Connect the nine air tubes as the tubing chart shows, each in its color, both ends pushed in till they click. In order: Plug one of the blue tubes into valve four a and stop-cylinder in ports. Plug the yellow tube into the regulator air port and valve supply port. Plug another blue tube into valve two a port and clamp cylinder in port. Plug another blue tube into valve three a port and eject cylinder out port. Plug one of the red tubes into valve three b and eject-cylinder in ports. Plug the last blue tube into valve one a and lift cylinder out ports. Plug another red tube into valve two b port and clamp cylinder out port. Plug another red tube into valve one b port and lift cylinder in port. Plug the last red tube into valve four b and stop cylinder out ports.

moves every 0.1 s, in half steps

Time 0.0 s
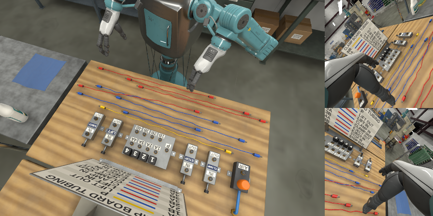C565 R448624383500600500439500421096t515488623i521606624m504606625e411590452 L535627342500600500560500580096t515512623i521394624m504394625e604623380

hold
Lm500502500
Li498500500m500519499
Li496500500m500544485
Li495500500m501555462
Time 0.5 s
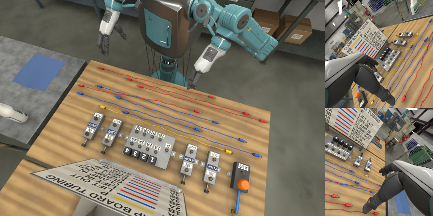C565 R448624383500600500439500421096t515488623i521606624m504606625e411590452 L535627342500600500560500580086t515512623i518395624m504428617e604623380

Lm502541456
Li498500500m502517469
hold
Lm500501494
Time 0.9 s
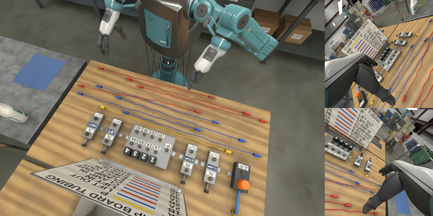C565 R448624383500600500439500421096t515488623i521606624m504606625e411590452 L535627342500600500560500580072t515512623i516395624m506456578e604623380

Lm500500495
Rm500498500
Ri498500500m500481499
Ri496500500m500456485
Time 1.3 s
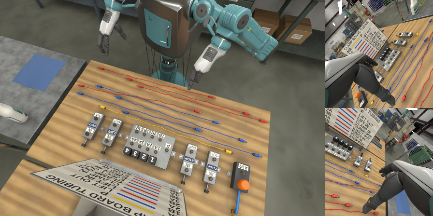C565 R448624383500600500439500421096t515488623i520606624m504594625e411590452 L535627342500600500560500580072t515512623i516394624m506456574e604623380

Ri495500500m501445462
Rm502459456
Ri498500500m502482469
Rm501496487
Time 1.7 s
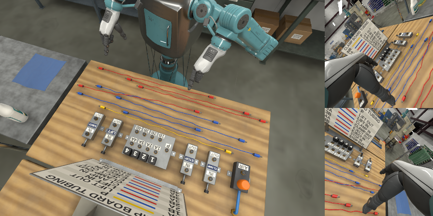C565 R448624383500600500439500421071t515488623i516604624m506544580e411590452 L535627342500600500560500580072t515512623i516394624m506456574e604623380

Rm500499494
Ri499499500m500500495
Rt500506501i499494501 Lt500494501i500505501
R500498500t500511501i500489501 L500498500t500489501i500511501
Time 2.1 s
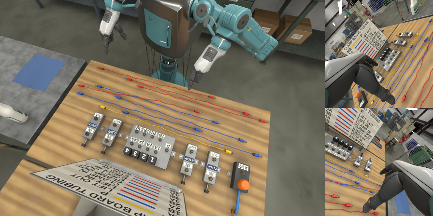C565 R448624383500600500439500421066t515491624i515601625m506544574e411590452 L535627342500600500560500580067t515509624i516398625m506456574e604623380

Rt500512501i500486498 Lt500488501i500512501
R500498500t500511499i500487493 L500498500t500489499i500513495
Rt500511493i500487485 Lt500489493i500513487
Rt500512485i501488485 Lt500488485i500513483
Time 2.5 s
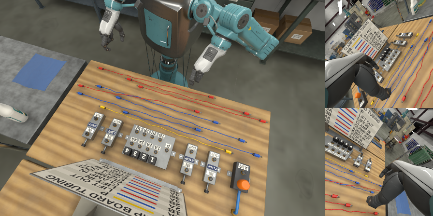C565 R448624383500600500439500421040t515508621i515581614m506543574e411590452 L535626342500600500560500580040t516492621i516418616m506456574e604622380

Rt500511484i501490490 Lt501489484i501510488
Rt501509489i502490497 Lt501491489i501510495
R501494501t501512495i501494500 L501494501t501488495i501510499
R501478501t501510498i500495500e504472507 L501478501i501505500e505472506
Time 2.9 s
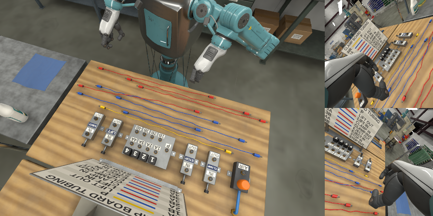C565 R448623383500600500439500421021t517521607i517570608m506543574e411590452 L535626343500600500561500580020t517479607i517431608m506456574e605621381

R501460501i500496500e509450513 L501460501i501505500e512446513
R501448501t500499500i501497499e511442515 L501448501499500501500t500500499i500501500e524406529
R500452503t500505498i502490496m500500498e509448510 L499452501t500499498i501507497m500501499e531386543
R500454500t500499500i500499500m500500501e508450512 L499454499t500502500i500501500m500501500e521396535
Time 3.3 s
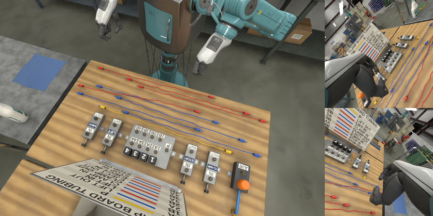C565 R449612384500600500439500421012t517527606i518563606m506543573e413579455 L535615343500600499560500580014t517475605i518435607m506456573e609603387

R497464497t501503500m500500501e505456509 L497464497t500497500m500500501e509426519
R497480497t501506498i500496499m500500499e503466506 L497480497500500500500t500495499i500504499m500499500e504458507
R499496499t500501500i499501500m500501500 Lt501487496i502512494m500500497e501484501
Ri500502501m500500501 Lt500500501i500499500m500500501
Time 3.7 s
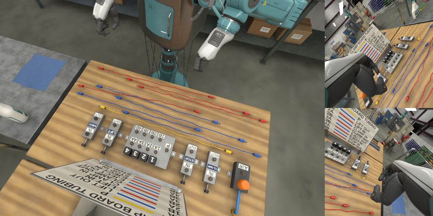C565 R448609383500600500439500421009t517529605i518564607m506544573e414572456 L535612343500600500560500580003t517468604i519442604m506456572e611592389

R499502499m500500501 L499500499t500502502m500500501
Rt500499501 Lm500500502
hold
Lt500501500 B501503502
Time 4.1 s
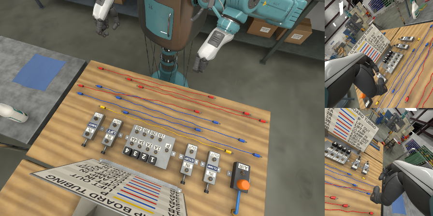C565 R448609383500600500439500421012t517528607i518566608m506544574e414572456 L535611342500600500560500580011t517472606i518434607m506457574e611592389

B504511508
B509522516
B514533525
B518543532
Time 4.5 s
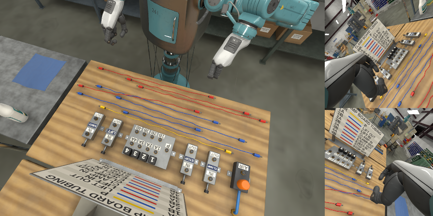C565 R460609369500600500444500417012t517528607i518566608m506544574e420572443 L549611334500600499556500583012t517472606i518434607m506457574e620592386

B520550537
B521555541
B522558543
B523559543
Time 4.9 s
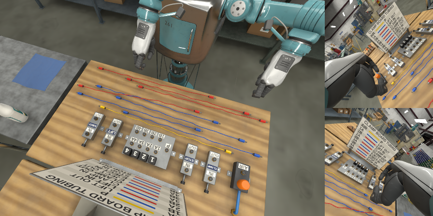C565 R489609341500600500455500411012t517528607i518566608m506544574e439572411 L582611317500600499545501589012t517472606i518434607m506457574e644592378

B522556541
B520551538
B517544533
B514535527
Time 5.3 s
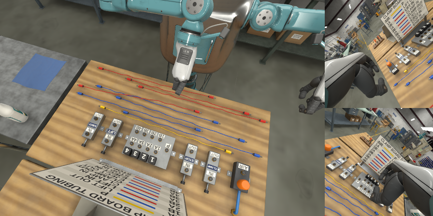C565 R518609320500600500465500406012t517528607i518566608m506544574e461572382 L613612306500600500535500594012t517472606i518434607m506457574e669592374

B510525519
B505513510
hold
hold
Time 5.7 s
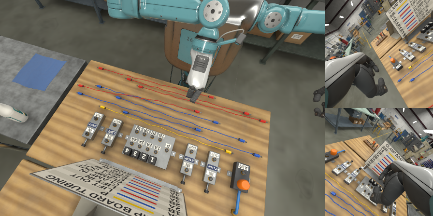C565 R525609316500600500468500405012t517528607i518566608m506544574e469572374 L620611305500600500532500595012t517472606i518434607m506457574e677592373

hold
hold
hold
hold
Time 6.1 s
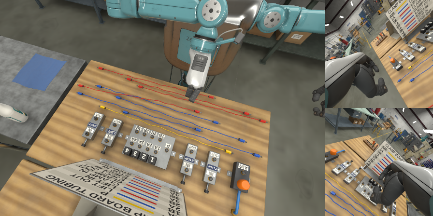C565 R525609316500600500468500405012t517528607i518566608m506544574e469572374 L620612305500600500532500595012t517472606i518434607m506457574e677592373

hold
hold
hold
hold
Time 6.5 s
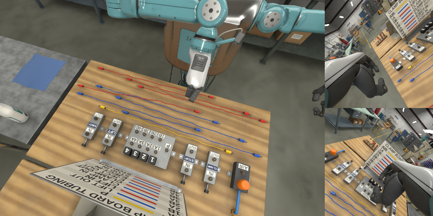C565 R525609316500600500468500405012t517528607i518566608m506544574e469572374 L620611305500600500532500595012t517472606i518434607m506457574e677592373

R501502501500500497500
R507506502503498492500
R517514504506498483500
R527520506510496472500
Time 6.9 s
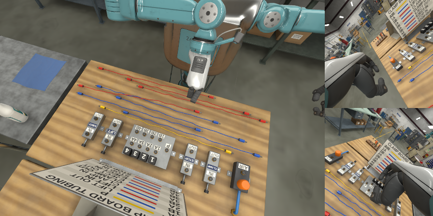C565 R528611316509600503469506405012t517528607i518566608m506544574e468574373 L620611305500600500532500595012t517472606i518434607m506457574e677592373

R536522510513496458500e476534495
R545520513517496447500e470538497
R552516518520498439500
R553506519525502429500
